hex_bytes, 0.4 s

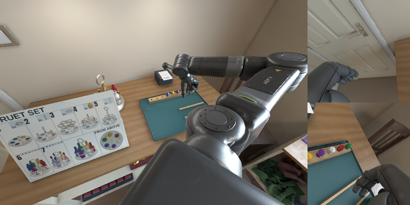R 196 451 492, 7 98 -18, 68 8 73, 33, tips 14 23 125, 24 71 125, 6 71 126, -10 40 66, -22 39 60. L -579 144 78, 0 100 0, 81 0 -59, 96, tips 15 12 123, 21 -106 124, 4 -106 125, -13 -107 122, -28 -104 102. Base. Head -54 46. Camera 602, 2 73 68, 100 -2 0

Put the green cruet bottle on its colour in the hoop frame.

446A5A8B4836778B61A808008008008008008008008008008008008008008008007FF80A7FC800800800000800800800800800800800800800800800800800800800800800800800800
